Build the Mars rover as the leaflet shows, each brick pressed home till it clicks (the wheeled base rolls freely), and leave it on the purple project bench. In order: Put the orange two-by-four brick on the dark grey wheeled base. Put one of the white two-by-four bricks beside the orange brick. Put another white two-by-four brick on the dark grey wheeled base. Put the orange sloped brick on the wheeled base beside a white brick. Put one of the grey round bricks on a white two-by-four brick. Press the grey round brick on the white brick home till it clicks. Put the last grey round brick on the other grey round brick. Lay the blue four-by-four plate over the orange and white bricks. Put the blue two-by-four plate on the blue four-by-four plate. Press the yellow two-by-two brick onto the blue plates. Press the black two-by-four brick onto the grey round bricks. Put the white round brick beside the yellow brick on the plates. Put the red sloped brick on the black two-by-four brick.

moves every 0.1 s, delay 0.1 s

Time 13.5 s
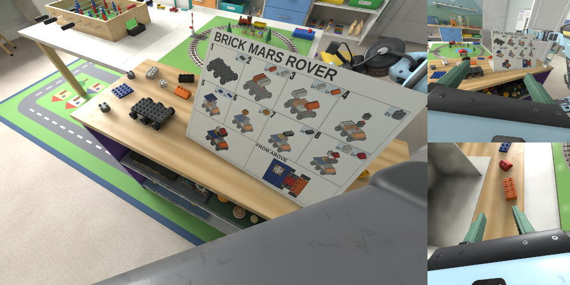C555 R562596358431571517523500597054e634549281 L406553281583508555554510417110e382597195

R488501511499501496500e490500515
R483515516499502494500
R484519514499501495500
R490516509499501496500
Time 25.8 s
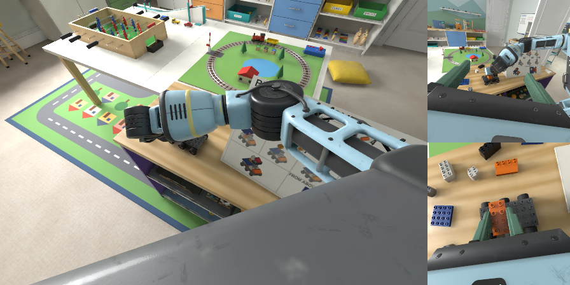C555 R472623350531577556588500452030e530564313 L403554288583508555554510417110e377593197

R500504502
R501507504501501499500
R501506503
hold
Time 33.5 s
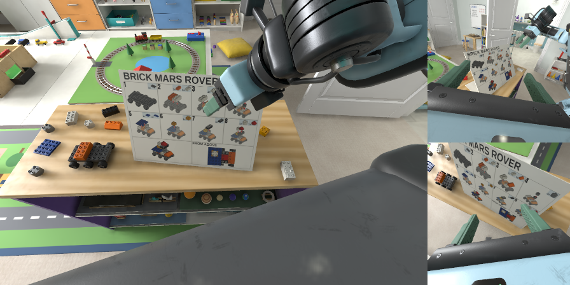C555 R507565319463582544577500564086e597535315 L403554289583508555554510417110e377593197

R533537497499483499500
R534538499498482499500
R534538499498483499500
R534538497499483499500
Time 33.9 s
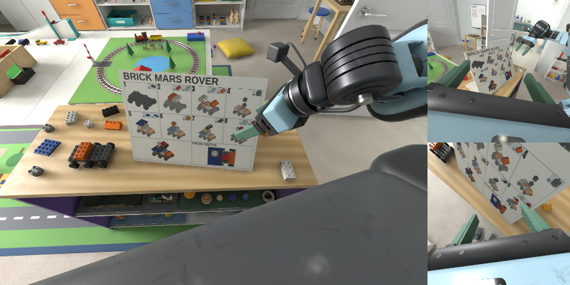C555 R522581318455584531558501581086e620545300 L403554289583508555554510417110e377593197

R534538495500482499500
R535538496500482499500
R535538497500483499500
R535538498500483499500
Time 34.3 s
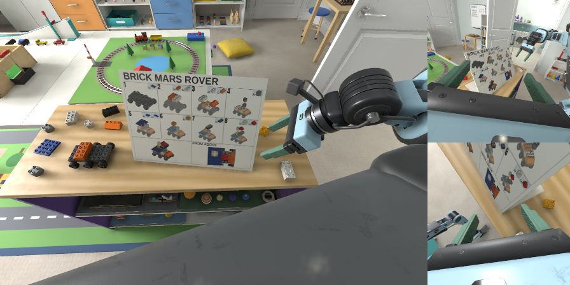C555 R537598316450585518535500594086e635547281 L403554289583508555554510417110e377593198

R535537498500483498500
R534537498500483498500
R532535498500484499500
R527531498500486499500
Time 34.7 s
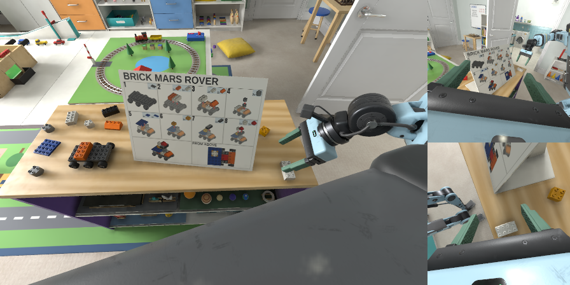C555 R552615315449586505510500599086e641545271 L403554289583508555554510417110e377593197

R521527498500489499500
R513525499500493499500
R507522500501496499500
R503513500
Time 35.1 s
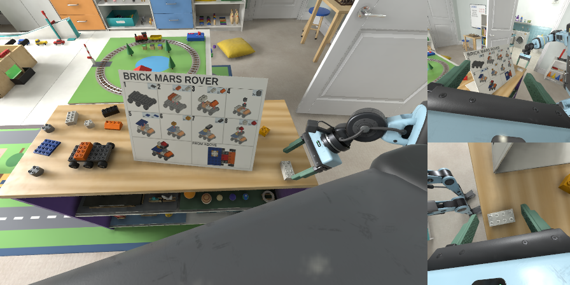C555 R560627315450586498496500600086e641546270 L403554289583508555554510417110e377593197

hold
hold
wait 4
R500500501
hold
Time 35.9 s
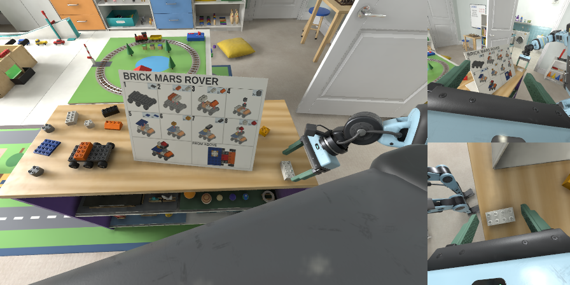C555 R561629315450587498495500600086e641547271 L403554289583508555554510417110e377593197

hold
hold
R500506499
R501512499500501500493
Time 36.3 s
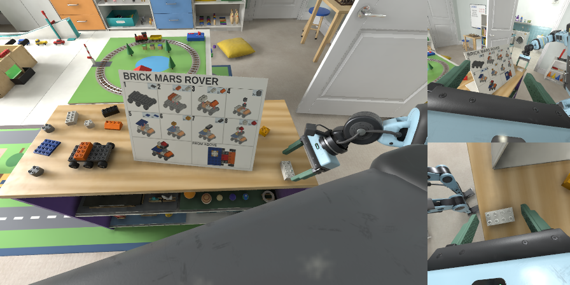C555 R561629315450587498495500600086e641547271 L403554289583508555554510417110e377593197

R501514499
R501511500
R501509500
R501508500
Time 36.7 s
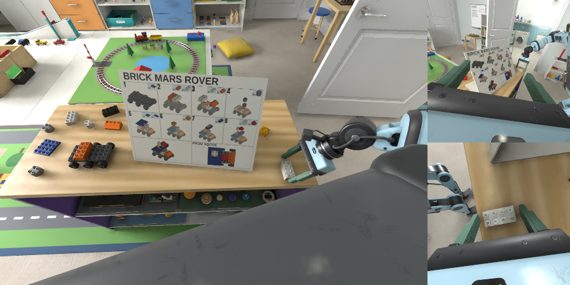C555 R561634315450587498496500600079e640548272 L403554289583508555554510417110e377593197

hold
hold
R499500500500500500460
R500500500499500500460
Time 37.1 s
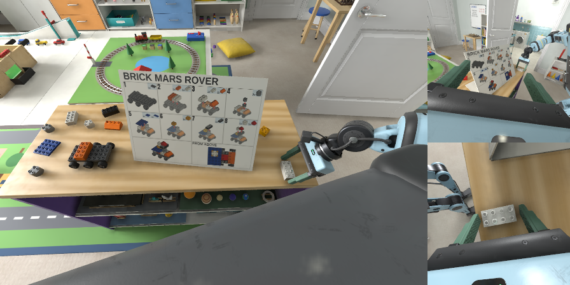C555 R562636315450587498496500600079e640549273 L403554289583508555554510417110e377593197

R500500500500500500460
R500500500500500500460
R500498499500500500490
R500490500500500500490
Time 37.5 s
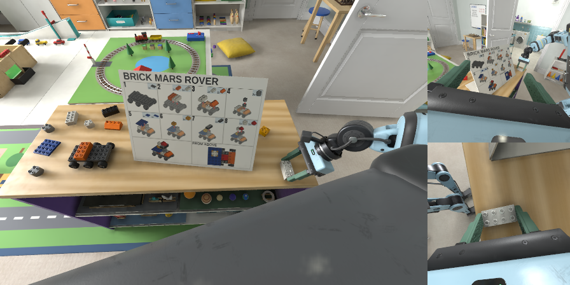C555 R561636315450587498496500600062e640549273 L403554289583508555554510417110e377593197

R500480499500500500490
R503472490
R506469481
R507477478e509487474 Le500500500
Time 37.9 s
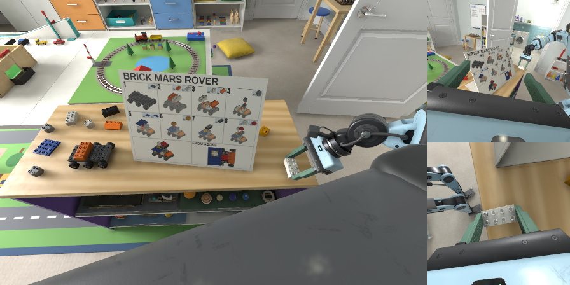C555 R562626312450587498496500600062e641545269 L403554289583508555554510417110e377593197

R506486481
R503494489
hold
hold
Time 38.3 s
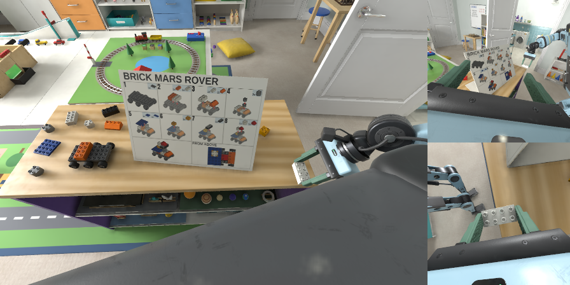C555 R564621305450587498496500600062e644541260 L403554289583508555554510417110e377593198

hold
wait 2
R501500500
hold
hold
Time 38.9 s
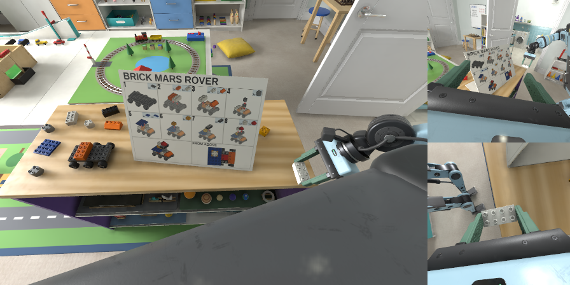C555 R565621305450587498496500600062e644541260 L403554289583508555554510417110e377593197

hold
B500501499
B501505496
B503511491
B505517487
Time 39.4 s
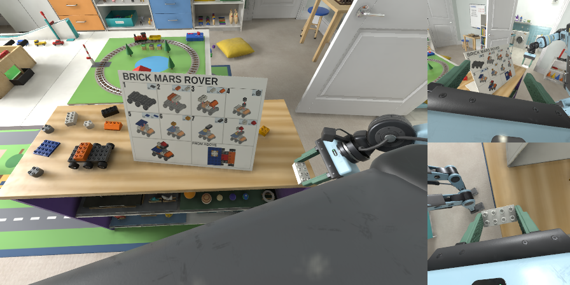C555 R564621305450587498496500600062e644541260 L403554289583508555554510417110e377593197

R498500500 B506522483
B507526479
B509529476
B510532474
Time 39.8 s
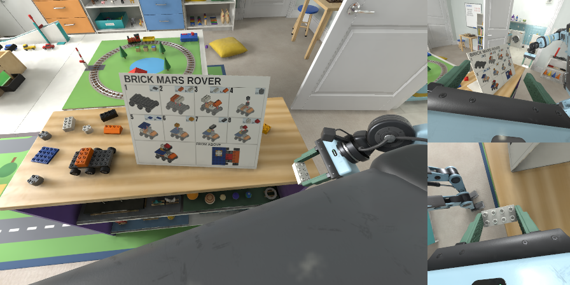C555 R565621305450587498496500600062e645541261 L403554289583508555554510417110e378593196

B510534472
B510535471
B510535471
B510534472
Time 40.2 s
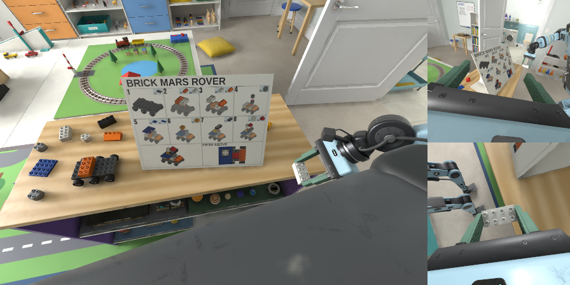C555 R565621305450587498496500600062e646541262 L403554289583508555554510417110e379593196

B509532473
B508530475
B507527478
B506522482
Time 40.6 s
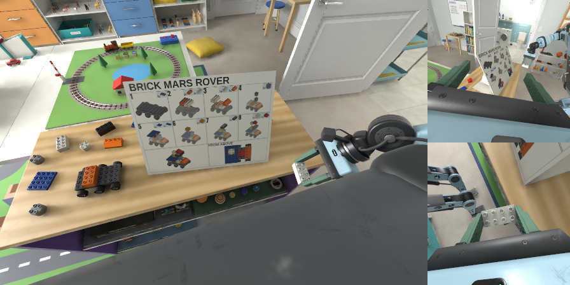C555 R565621305450587498496500600062e645541261 L403554289583508555554510417110e378593197

B505517486
B504512490
B502507495
B500503498
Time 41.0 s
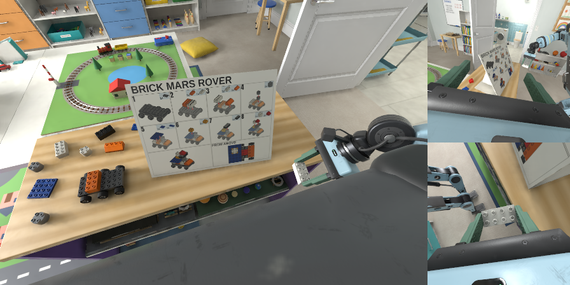C555 R565621305450587498496500600062e645541260 L403554289583508555554510417110e377593197

B500504497
B500509492
B500516488
B500521485
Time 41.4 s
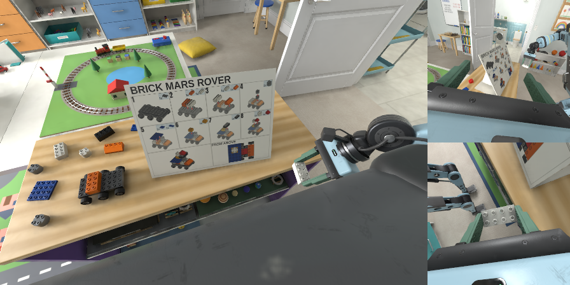C555 R564621305450587498496500600062e644541261 L403554288583508555554510417110e377593197

B501525481
B501529478
B501532476
B500534474
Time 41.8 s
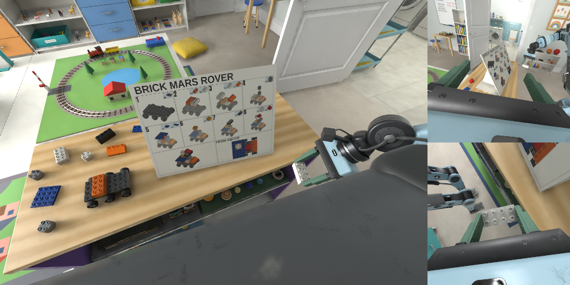C555 R564621305450587498496500600062e645541261 L403554288583508555554510417110e378593197

B500535473
B501536473
B501536473
B501534474
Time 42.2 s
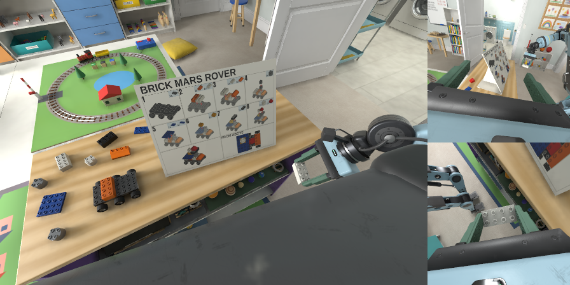C555 R565621305450587498496500600062e645541262 L403554289583508555554510417110e378593197

B501532475
B501530477
B500526480
B500522484
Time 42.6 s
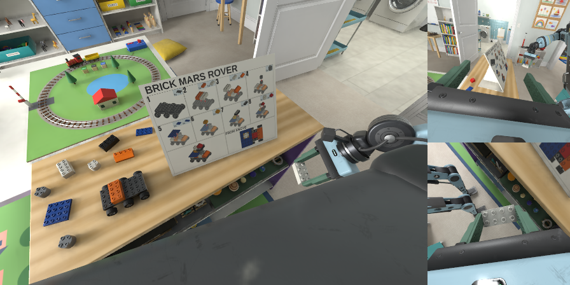C555 R565621305450587498496500600062e645541261 L403554289583508555554510417110e378593197

B500517487
B500512491
B500506495
B500503498
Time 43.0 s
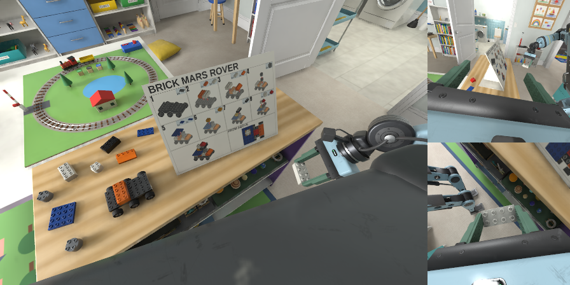C555 R565621305450587498496500600062e645541260 L403554289583508555554510417110e377593197

B499504496
B497510492
B496516488
B494522484
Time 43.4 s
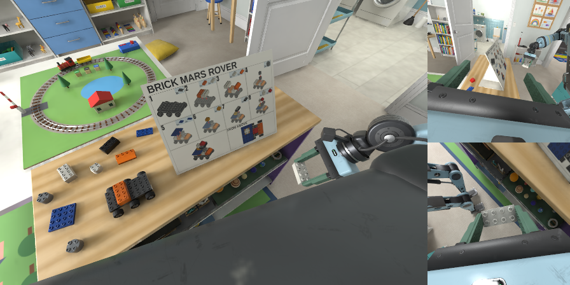C556 R564621305450587498496500600062e644541261 L403554288583508555554510417110e377593197

B493526480
B493530477
B492532475
B492535474
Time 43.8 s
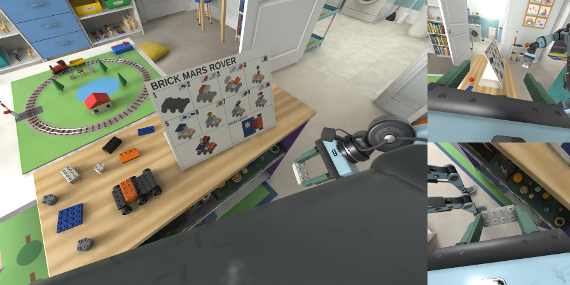C555 R564621305450587498496500600062e645541262 L403554289583508555554510417110e378593197

B491536473
B491536472
B492534473
B492533475
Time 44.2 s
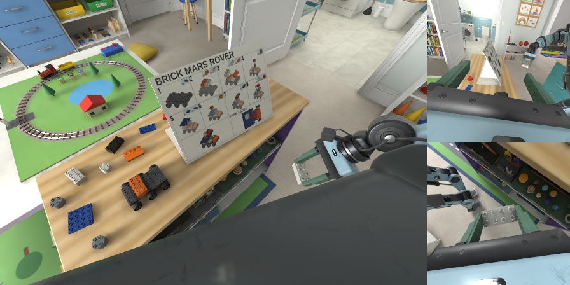C555 R565621305450587498496500600062e645541263 L403554289583508555554510417110e379593197

B493530477
B493527479
B494522482
B496517486
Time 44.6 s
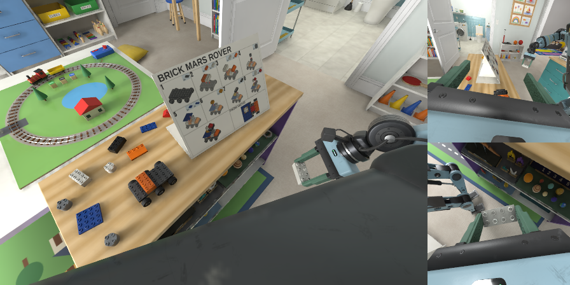C555 R565621305450587498496500600062e645541262 L403554289583507555554510417110e378593198

B497512491
B498507495
hold
hold
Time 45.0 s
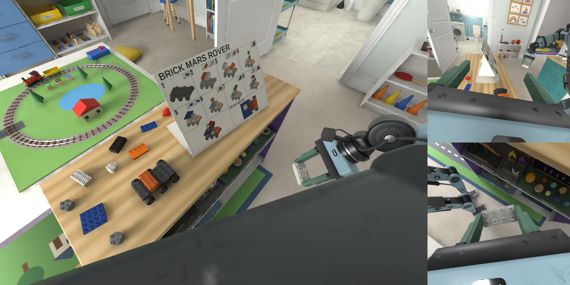C555 R565621305450587498496500600062e645541260 L403554289583507555554510417110e377593198

hold
R500500500
hold
hold
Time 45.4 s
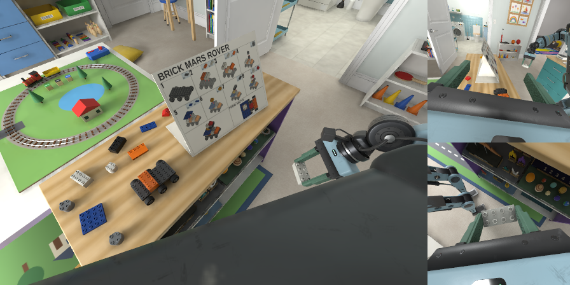C555 R565621305450587498496500600062e644541260 L403554289583508555554510417110e377593197

hold
R492495500500498500500
R481491500500496500500
R467492501500493500500
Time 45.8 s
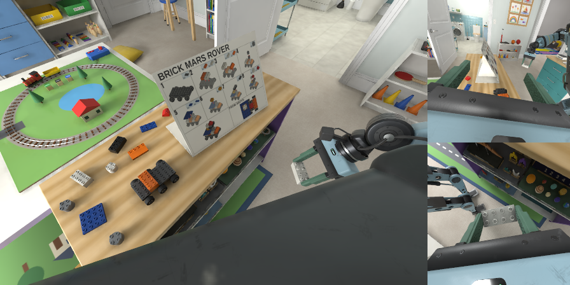C555 R562620305450587497494500600062e644541261 L403554289583508555554510417110e377593198

R455496502500491500500
R449498502500490500500
R448498502500489500500
R448497502500489500500
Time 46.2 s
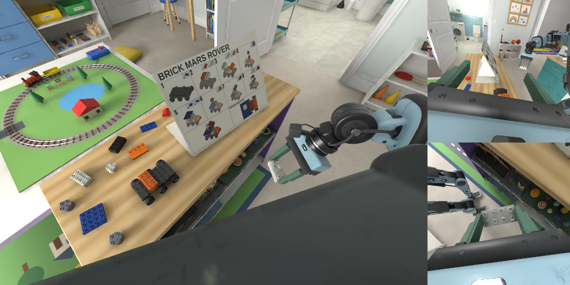C555 R542618306451587490481501598062e638549276 L403554289583508555554510417110e377593197

R447497502500489501500e463517548
R447497502501490501500
R447498502501490500500
R448498501500489500500
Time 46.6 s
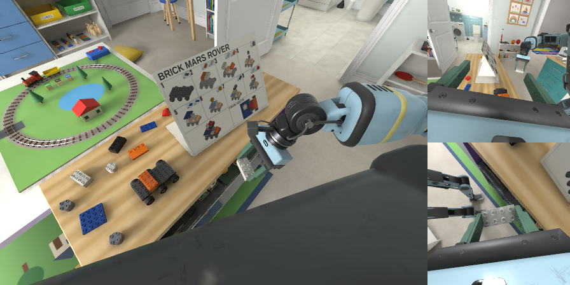C555 R519617306453587482465500594062e622557297 L403554288583508555554510417110e377593197

R448498502500489500500
R448498502500489500500
R448498502500490501500e446504525
R447497502500490501500
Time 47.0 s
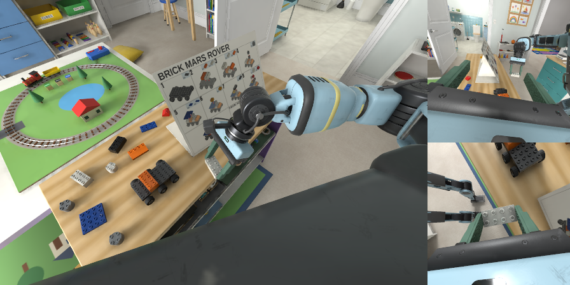C555 R496616307457587474450501586062e599562312 L403554288583508555554510417110e377593197

R448497502501489500500
R449498502501489500500
R451498502500490501500
R458499502500492501500
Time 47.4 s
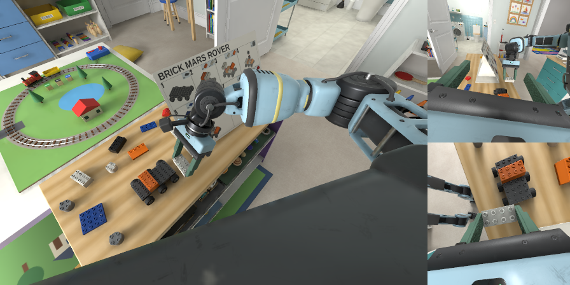C555 R473615308462587468436500577062e574564320 L403554288583508555554510417110e377593197

R467501501501494500500
R474502500501495501500
R480504500500496501500
R484509500500497500500
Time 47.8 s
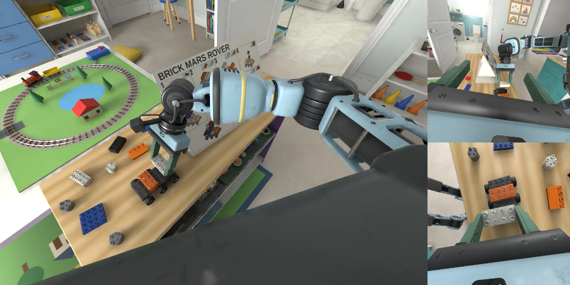C555 R459615308465587465429500570062e556565320 L403554288583508555554510417110e377593197

R488513499
R492516498
R496516498
R499511498
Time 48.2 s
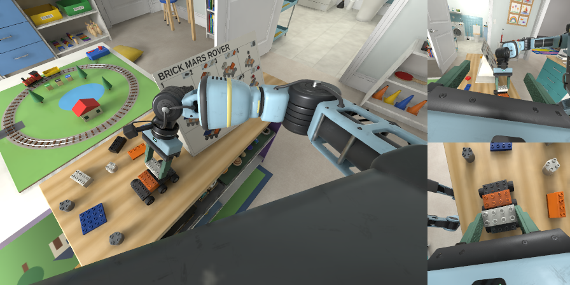C555 R454621308466587464428500569062e550567318 L403554288583508555554510417110e377593197

hold
R500500500
hold
R500501500
R499505499
R498510497
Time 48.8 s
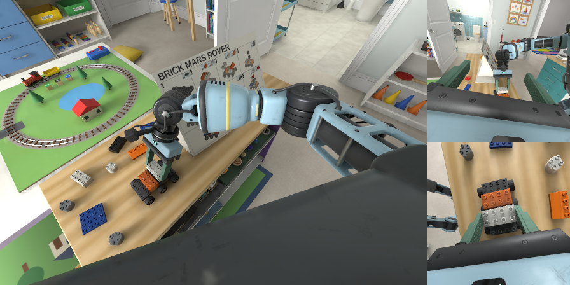C555 R454623307465587464428500569062e550569318 L403554288583508555554510417110e377593197

R498508497
hold
hold
R499504500
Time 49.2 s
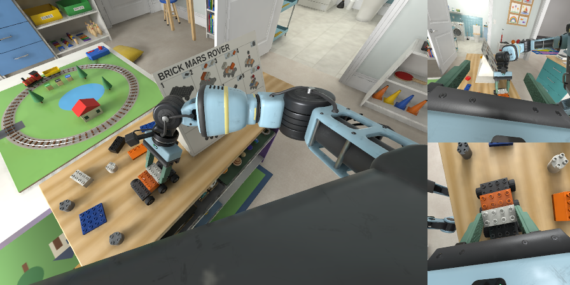C555 R454626306465587464428500569062e549570317 L403554288583508555554510417110e377593197

R499508500
R500510500
R501513501501500499500
R502518502502500498500
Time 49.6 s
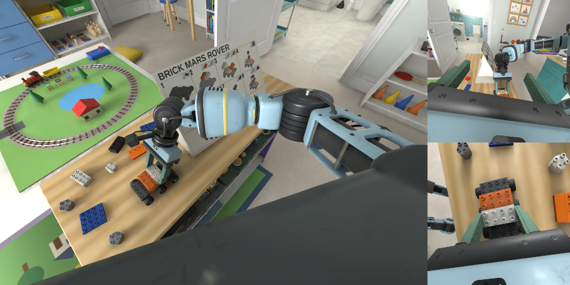C555 R453627306465586464428500569062e548571317 L403554289583508555554510417110e376593198

R501520501
hold
R502519502
R502519502
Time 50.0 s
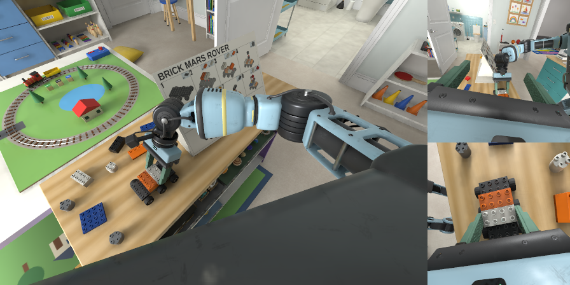C555 R453628307465587464427500569062e547571317 L403554289583508555554510417110e376593198

hold
hold
R501513501 L497509505498498502476
R501508501501500499500 L495519508496495504500
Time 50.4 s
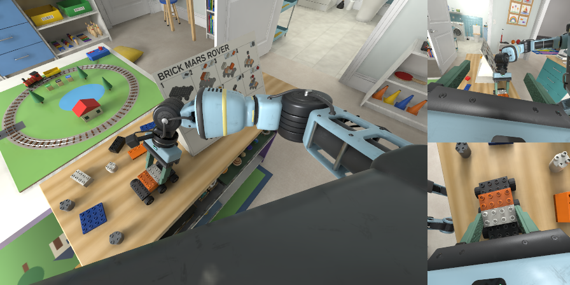C555 R453628307465587464427500569062e547571317 L403555289583508555555510417109e376593198

R501503500 L494529511494493506500
R500500500500500500511 L493536512492491508500
R500499500 L492540513491490509500
R500498500 L491541513490489509500
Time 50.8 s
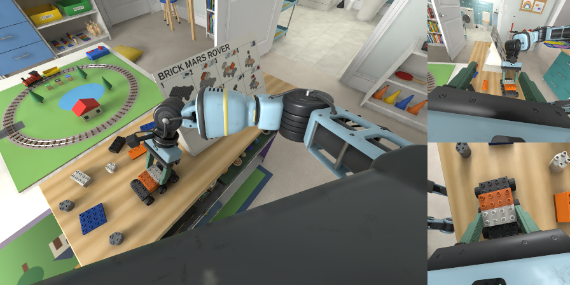C555 R453628306465586464427500569072e549571316 L401568293575522563563508423086e377593193

R500489500 L491543513489489508500
R502479500500501500500e503485505 L491543512489489508500
R510472500499506501500 L491543512489489508500
R519469499498511502500 L491543512489489508500
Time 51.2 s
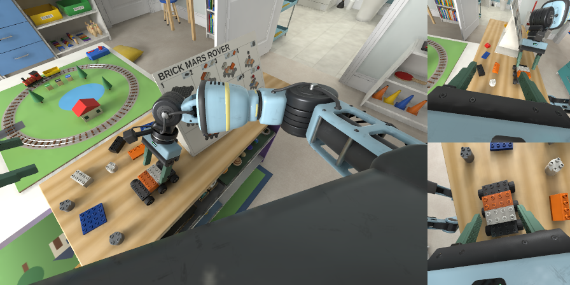C555 R454621306464586464429500570073e549569318 L397587298560541569574505433086e376591190

R526474499497514503500 L492543512488489507500e499500503
R529479499496516504500 L492542511488490506500
R529484500496516505500 L492541511488490506500
R529485503497517505500 L491540510489491505500
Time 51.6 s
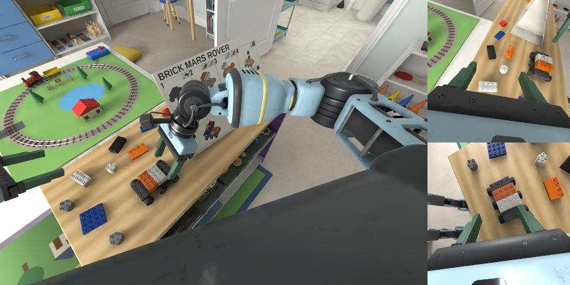C555 R465611306452583470446500584073e566564320 L393606303544559568583502444086e375590191

R528486508497517504500 L493535508491492504500
R527486513497516505500 L495531506492494503500
R525486518498516505500 L497526504495496502500
R524486524499517505500 L498523502497498501500
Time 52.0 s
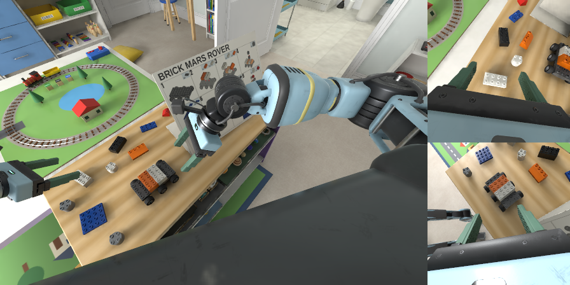C555 R478604310440577481469500595073e586563317 L391621307534569564588500453086e376592195

R522486529499517505500 L499513500
R522486534499517505500 L500504500
R521486536499516505500
R520487535500515505500e522492490
